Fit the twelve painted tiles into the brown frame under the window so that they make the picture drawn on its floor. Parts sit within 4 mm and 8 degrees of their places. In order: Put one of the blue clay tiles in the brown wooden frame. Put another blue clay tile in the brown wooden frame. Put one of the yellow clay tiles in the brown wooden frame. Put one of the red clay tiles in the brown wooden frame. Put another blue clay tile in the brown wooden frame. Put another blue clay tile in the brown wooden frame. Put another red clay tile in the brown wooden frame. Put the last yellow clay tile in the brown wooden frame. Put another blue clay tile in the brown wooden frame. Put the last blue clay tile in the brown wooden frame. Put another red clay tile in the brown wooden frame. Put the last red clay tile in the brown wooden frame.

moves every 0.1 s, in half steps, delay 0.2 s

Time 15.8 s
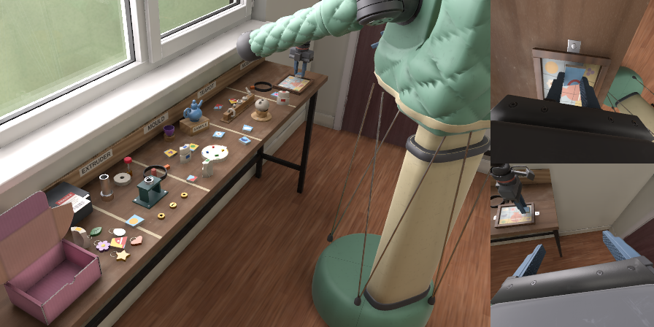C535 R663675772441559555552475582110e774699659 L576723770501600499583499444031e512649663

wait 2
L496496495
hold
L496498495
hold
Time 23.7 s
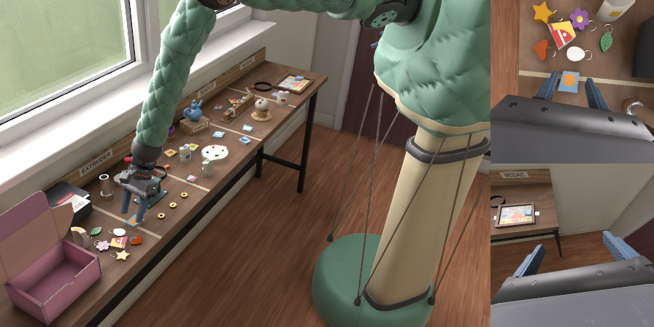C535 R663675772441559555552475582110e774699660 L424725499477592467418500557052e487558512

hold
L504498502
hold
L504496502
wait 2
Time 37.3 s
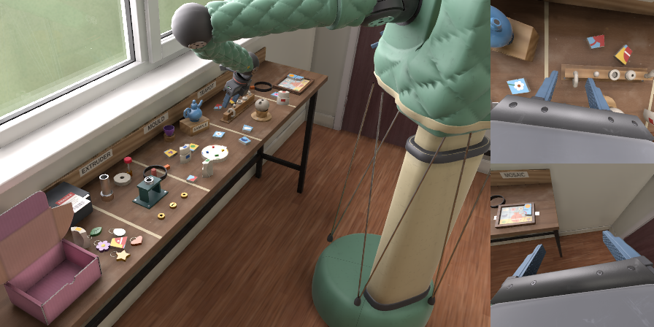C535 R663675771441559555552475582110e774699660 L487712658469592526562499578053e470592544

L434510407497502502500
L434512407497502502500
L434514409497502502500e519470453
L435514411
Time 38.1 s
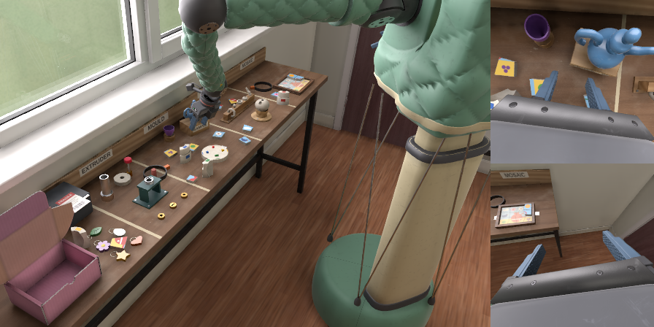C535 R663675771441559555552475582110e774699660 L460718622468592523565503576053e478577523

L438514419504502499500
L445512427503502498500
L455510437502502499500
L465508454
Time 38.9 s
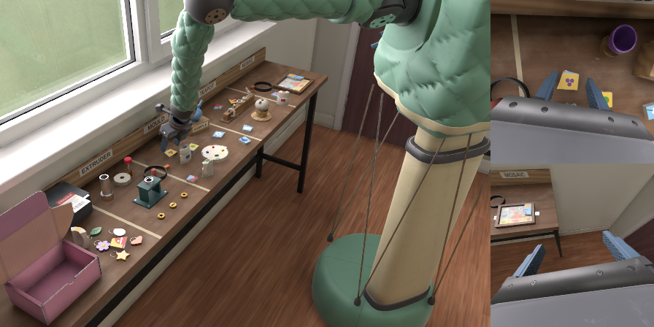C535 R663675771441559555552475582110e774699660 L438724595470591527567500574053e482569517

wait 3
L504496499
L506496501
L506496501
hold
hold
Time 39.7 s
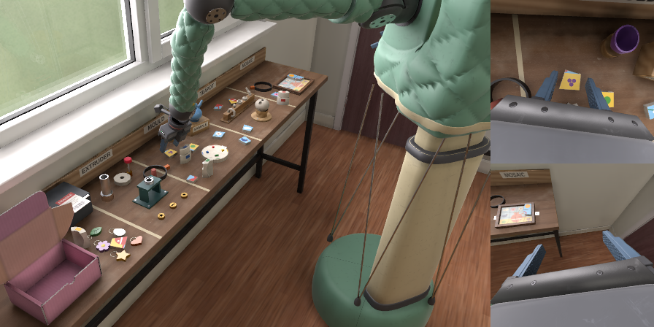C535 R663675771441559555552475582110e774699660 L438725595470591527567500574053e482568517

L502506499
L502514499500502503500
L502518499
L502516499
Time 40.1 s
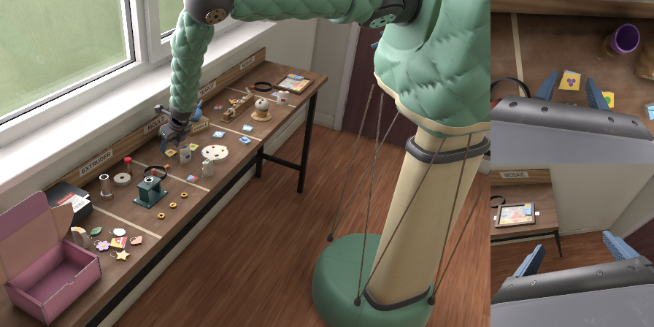C535 R663675771441559555552475582110e774699660 L438726595470591527567500574053e482570518

L502508499
hold
hold
L503496498500500500482
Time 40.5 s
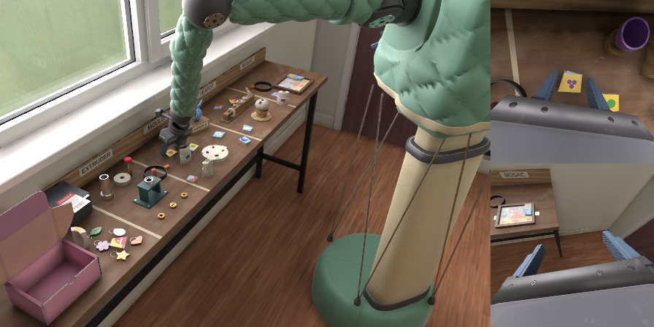C535 R663675772441559555552475582110e774699660 L438729595470591527568500574053e481572518

L502498499
hold
hold
hold
L504496499500500500495
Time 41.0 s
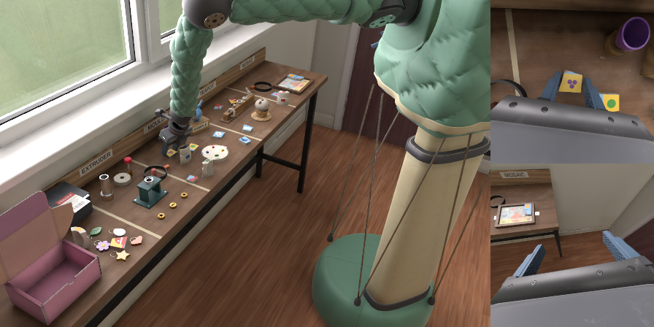C535 R663675771441559555552475582110e774699660 L438729595470591527568500574039e481572519

hold
hold
L502496499
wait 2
L502490499
L504484502
L513478510
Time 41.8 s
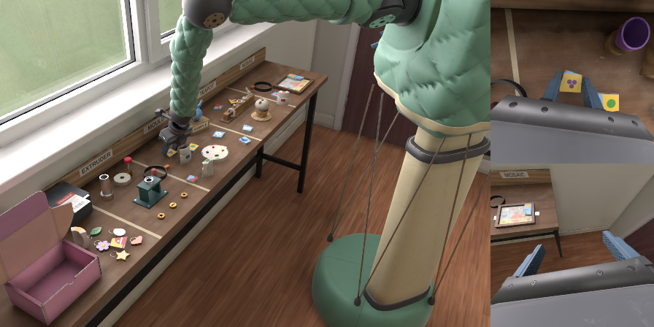C535 R663675771441559555552475582110e774699660 L438729595470591527568500574038e481571518

L524474522498498501500
L535472536
L545470549
L553470557
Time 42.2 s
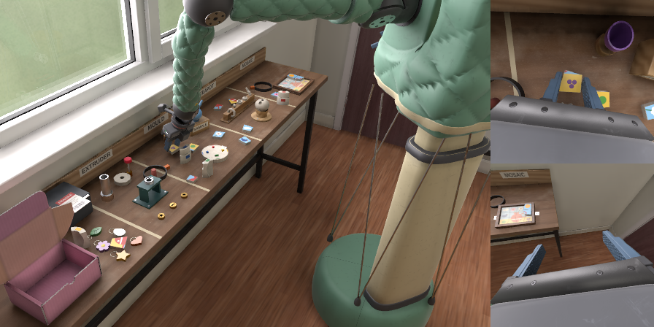C535 R663675771441559555552475582110e774699660 L442724600469591526567501574038e482570517

L558470564498498501500
L565472573
L569474578498498501500
L572474581498498501500
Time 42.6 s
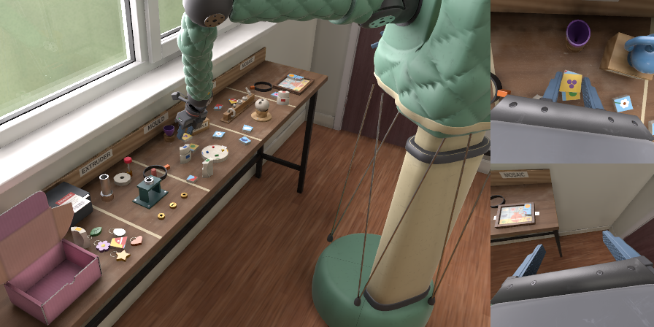C535 R663675772441559555552475582110e774699660 L452719611468591525566502575038e482570518

L573476583
L572478586
L572478586500498500500
L571480587
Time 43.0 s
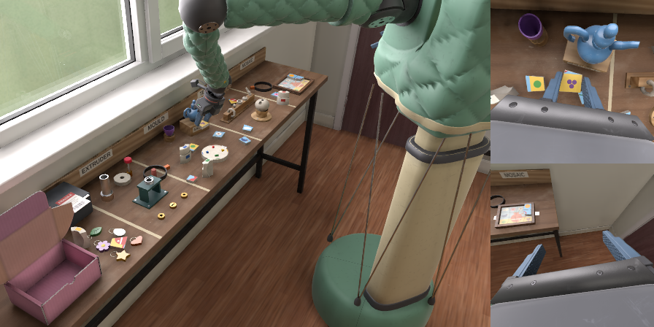C535 R663675772441559555552475582110e774699660 L467714629468591524566503575038e478576523

L570482585
L572484589501500502500
L570486590501498502500
L570488590e475556586
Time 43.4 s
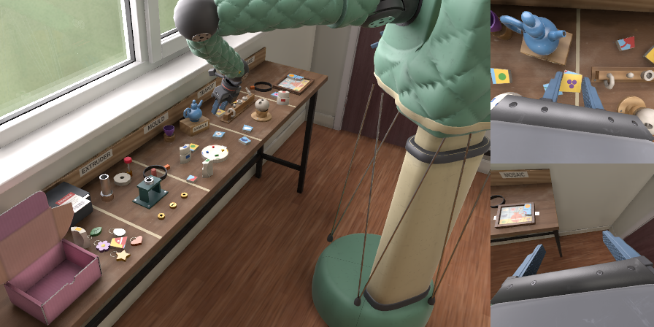C535 R663675772441559555552475582110e774699660 L482711647467591524565503576038e473585534

L572488591e477552595
L570488590
L572492589
L573494590503498500500
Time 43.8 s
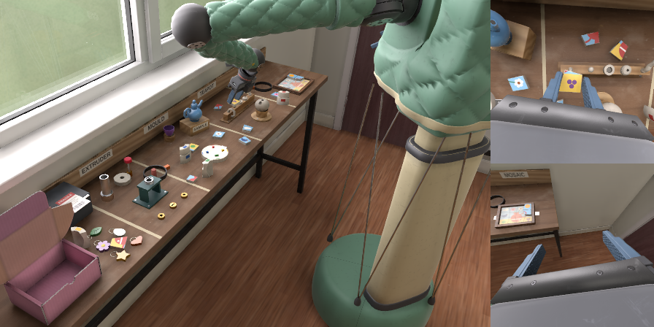C535 R663675772441559555552475582110e774699660 L497709667467591524564504577038e469597551

L570494590
L572498589
L572500586502500499500e506550611
L575500586503498498500e510544613
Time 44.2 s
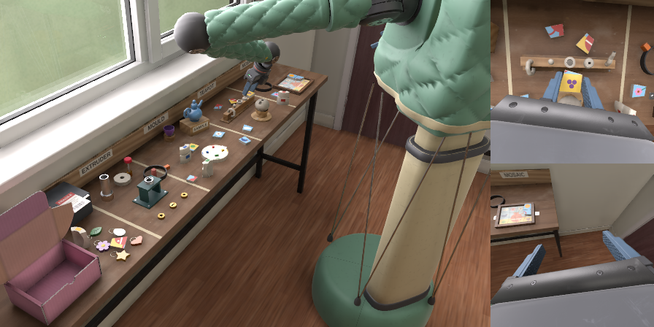C535 R663675772441559555552475582110e774699660 L512708686466591524563503577038e467609572

L572502586
L575504586503498500500
L574506585504498499500
L578506587e533544610
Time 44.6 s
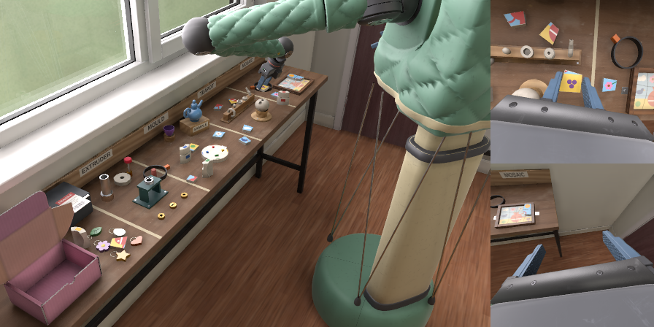C535 R663675772441559555552475582110e774699660 L527710704467591525562501578038e469619595

L576508583e538538609
L577510585502498499500e545540609
L576514583503498498500e549542601
L576512583503498498500e553538600
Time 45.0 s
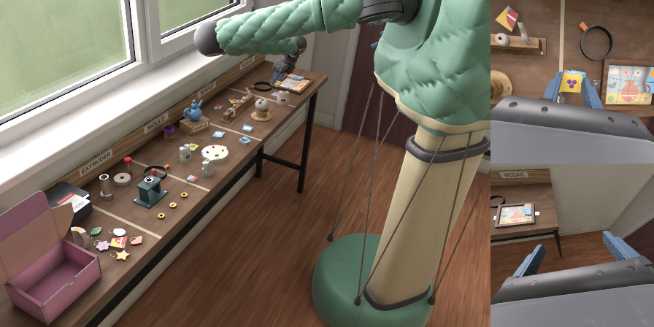C535 R663675772441559555552475582110e774699660 L543712723468591526562499579038e476628618

L574512582
L576514583
L573516583500498500500
L570516580e570526593
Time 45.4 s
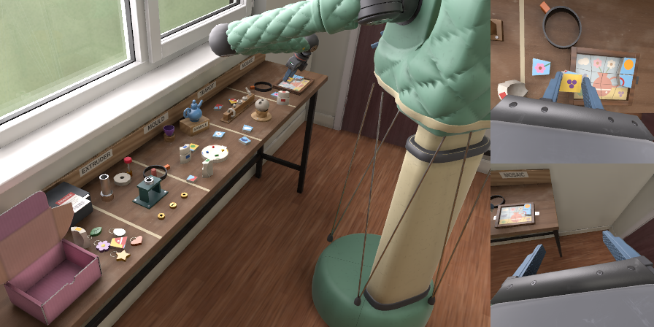C535 R663675772441559555552475582110e774699660 L559715741468591527560498580038e487636638

L567516575501498502500
L561514567
L552512559500498500500
L539510545
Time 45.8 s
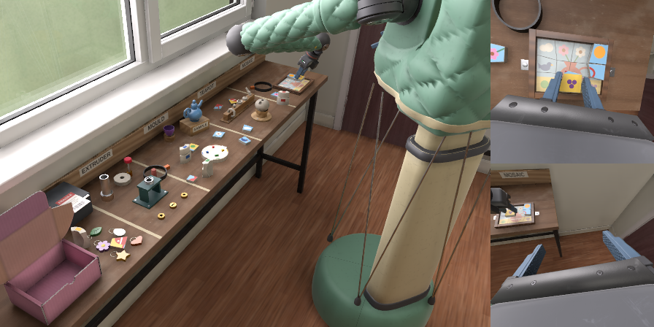C535 R663675772441559555552476582110e774699659 L576720760467591526559499581038e505643660

L529508531
L515504516501500502500
L508500507
L501498502
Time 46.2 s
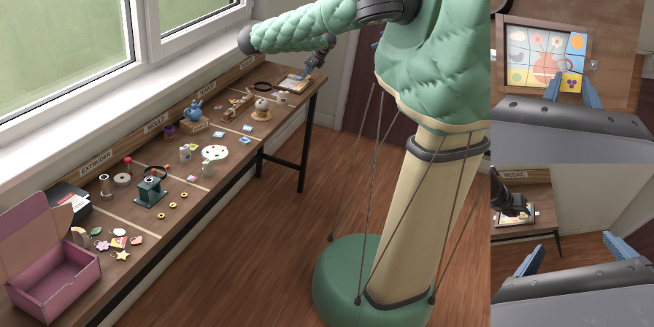C535 R663675772441559555552475582110e774699659 L583722768467591525558499581038e513646667

hold
hold
hold
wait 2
L496498495
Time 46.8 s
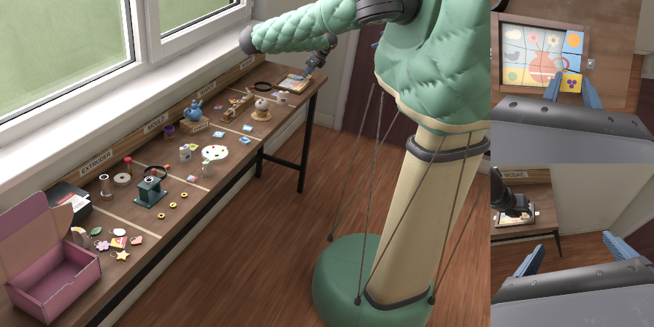C535 R663675772441559555552475582110e774699659 L583723768466591525559499581038e514646668

L494498495
hold
hold
hold
L502500499499500498500
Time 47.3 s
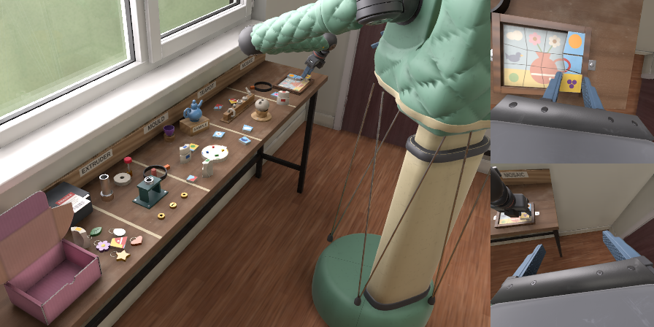C535 R663675772441559555552475582110e774699659 L582723768466591525559499581038e513646667

L502502499
L500506497
L500510497
L499512498
L499512498
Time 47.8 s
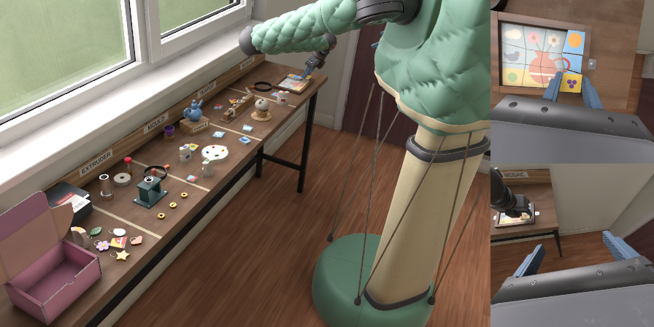C535 R663675772440559555552475582110e774699659 L583724768467591525558499581038e514646667

L498508497
L500504497
L499500498
hold
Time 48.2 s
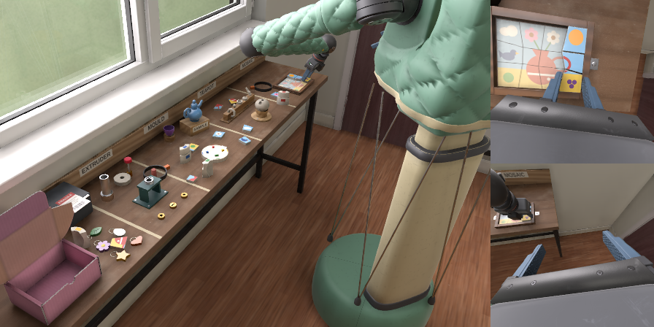C535 R663675772441559555552475582110e774699659 L583727768467591525559499581038e514648667

hold
L498500497500500500510
L498500497500500500507
hold
hold
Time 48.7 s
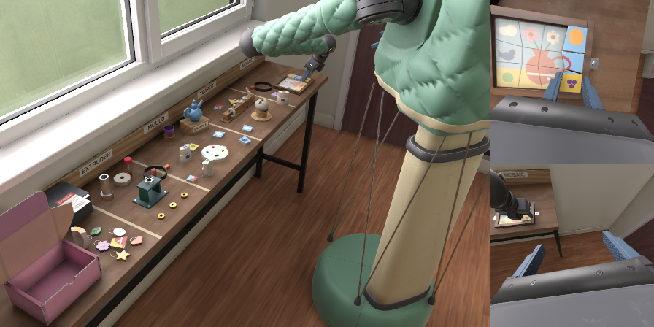C535 R663675772440559555552475582110e774699659 L583727768467591525559499581040e514648667

L499494498
L499484498e503490510
L494474489500498500505
L485470474499494498500
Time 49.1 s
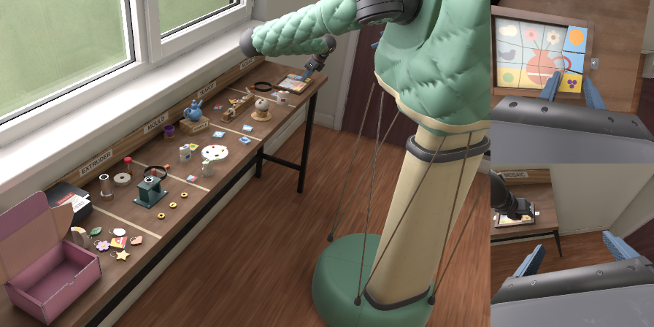C535 R663675772441559555552476582110e774699659 L583727768467591525559499581045e514648667

L484476469
hold
L498494494500498500500
hold
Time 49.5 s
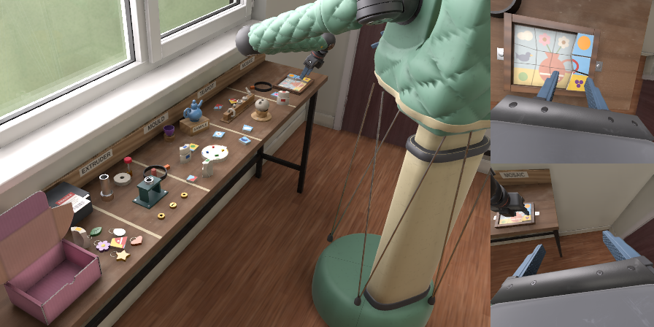C535 R663675771441559555552475582110e774699659 L580722764467591524556499583050e510645664

hold
L500498497
hold
hold
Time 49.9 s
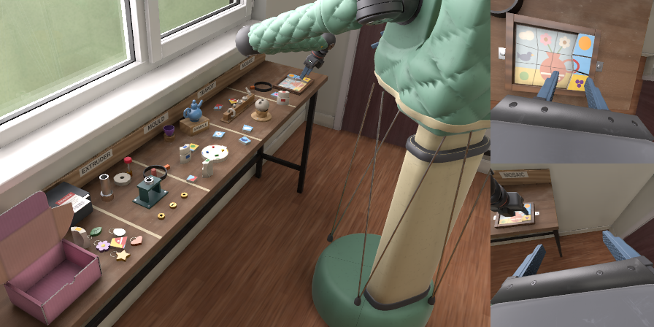C535 R663675772440559555552476582110e774699659 L580722764467591523556499583050e510645664

hold
hold
L484484472499494496500
L467472443500488493500
L455466421500484493500
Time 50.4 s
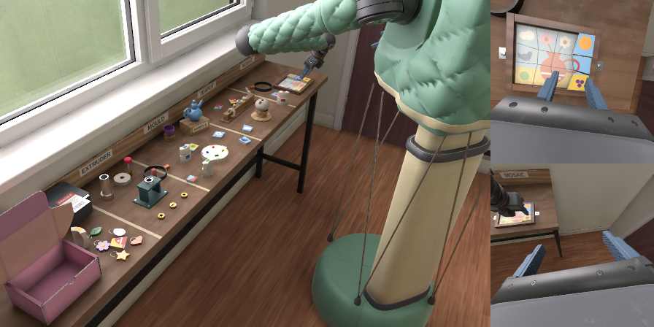C535 R663675772440559555552476582110e774699659 L580721763467592523555499583050e509645663

L451466409498482494500
L446466403497480492500e444484429
L442468396497478492500
L441470392495476494500
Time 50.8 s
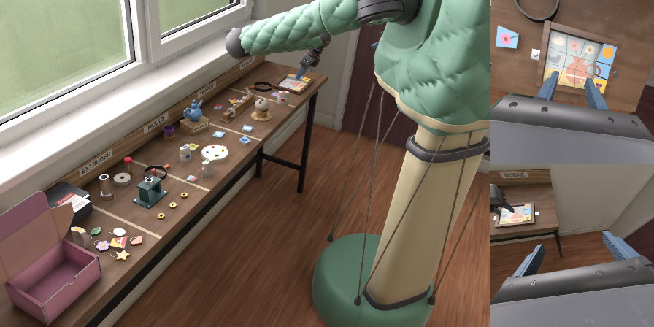C535 R663675772440559555552475582110e774699659 L572716749469593519547497588050e500644652

L438472384495474494500
L436472383495474494500e446474398
L434474379494474492500e448466394
L432474376495472494500e452462386
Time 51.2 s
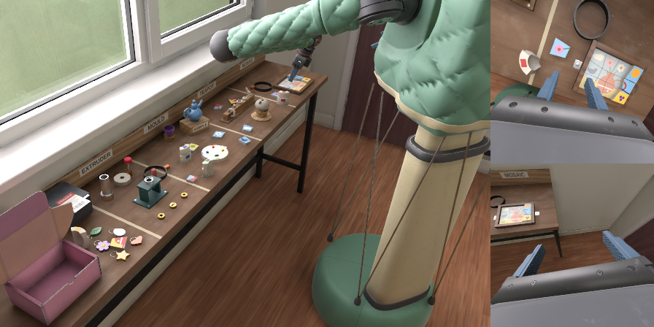C535 R663675772440559555552475582110e774699659 L558709724472595511528497596050e483638626

L429478373494472495500e457460380
L431480372494472495500e462452381
L432482373494472495500
L428484369494470495500
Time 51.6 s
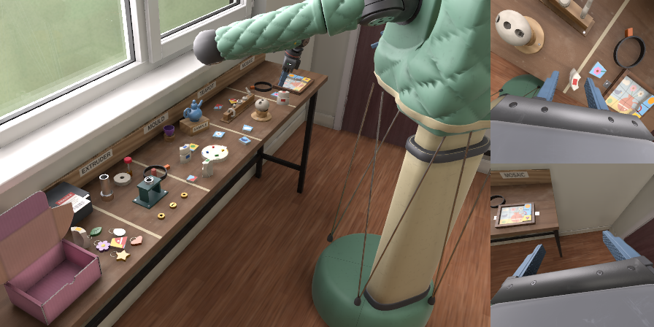C535 R663675772440559555552475582110e774699659 L544704701475597503511500599050e475632606

L428484369493470498500
L431486369493472498500
L430488367493472498500
L431490369493472498500
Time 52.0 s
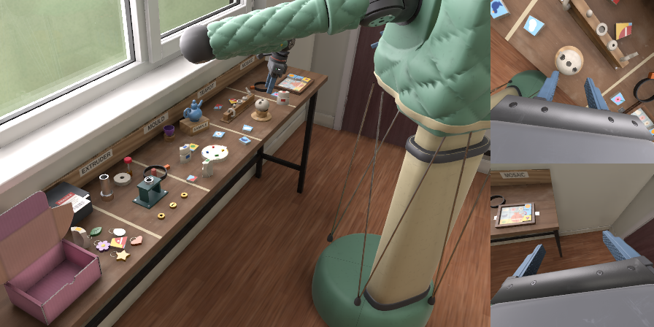C535 R663675771441559555552475582110e774699660 L527701670478597493487504599050e468614571

L430492367492472499500
L430492367492470499500
L432492371493470500500
L432494371491472502500
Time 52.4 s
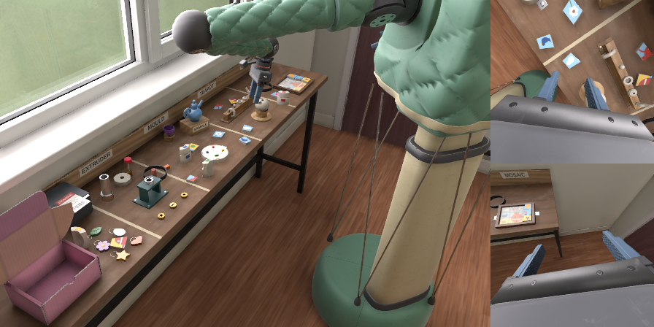C535 R663675771441559555552475582110e774699660 L513700645482597485469509595050e469599550

L430496367491472502500e534414419
L430498370492472503500
L430500367491470504500
L430502365489470506500
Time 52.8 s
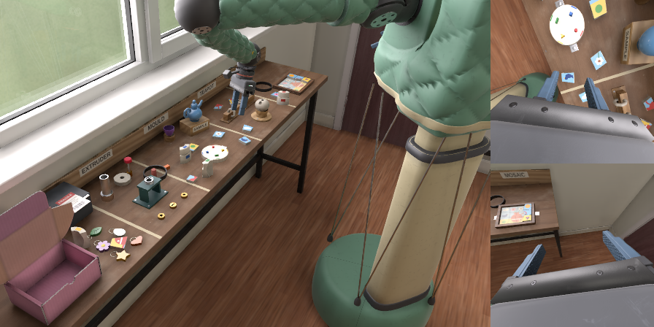C535 R663675771441559555552475582110e774699660 L498699618486596476450514586050e475578530

L429504366489472506500
L430504367489472506500
L430506367489472506500e529458468
L432508371489472508500
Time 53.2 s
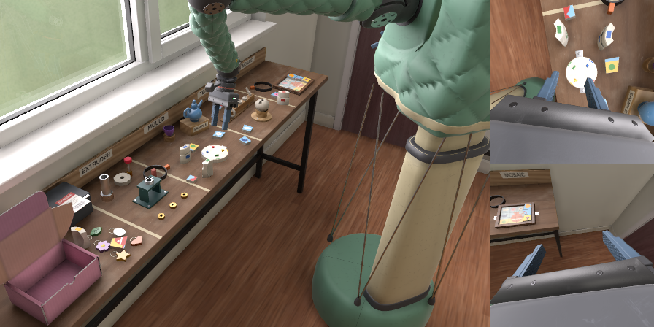C535 R663675771441559555552475582110e774699660 L482700590488594467432517572050e483561517

L432512371489472508500
L430514367487470510500
L431514369486470511500
L431516366487472512500e502500499
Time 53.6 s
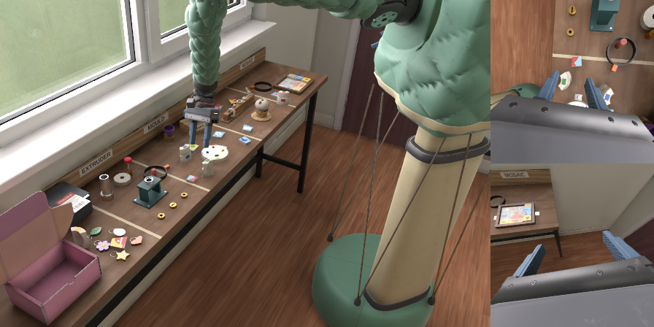C535 R663675771441559555552475582110e774699660 L465704559492590457417518552050e489551511

L432520371487474512500e497510500
L431524369487474512500
L432526371487474512500
L433528375487476512500
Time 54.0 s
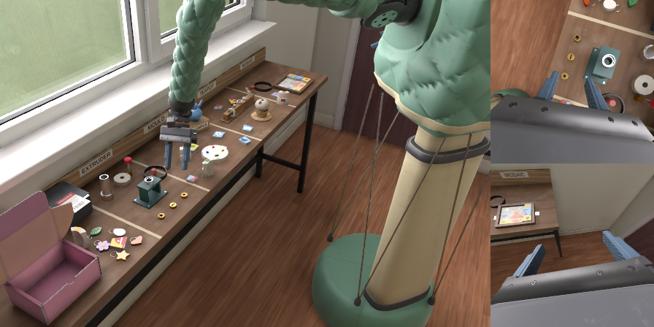C535 R663675771441559555552475582110e774699660 L449708531495585447406515532050e489552512

L433530375488476514500
L435530384490478513500e477548520
L440530390490482510500e476558521
L446530403492484509500
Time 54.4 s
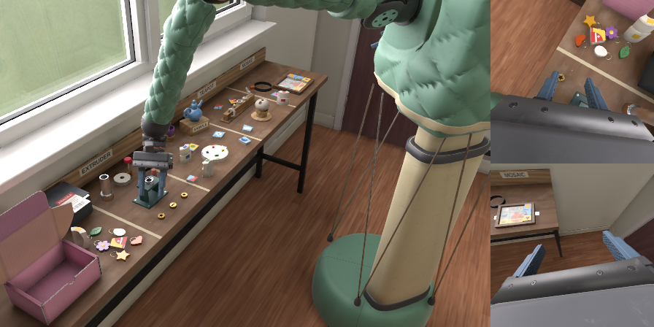C535 R663675771441559555552475582110e774699660 L436714507498580440401509515050e486557515

L453528415492486509500
L463520435493490508500
L473514455496494505500
L487506472497496502500
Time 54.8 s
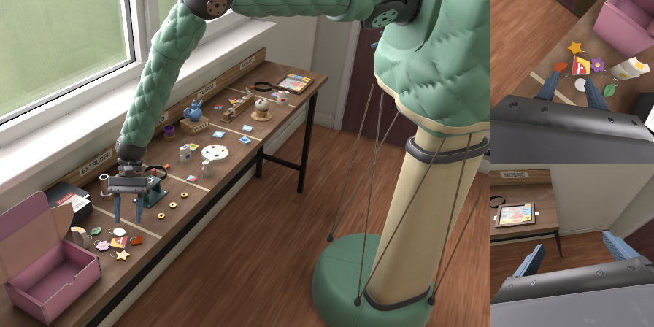C535 R663675771441559555552475582110e774699660 L422722484501575434400502500050e480569520

L496502488498498501500
L501500494
hold
hold
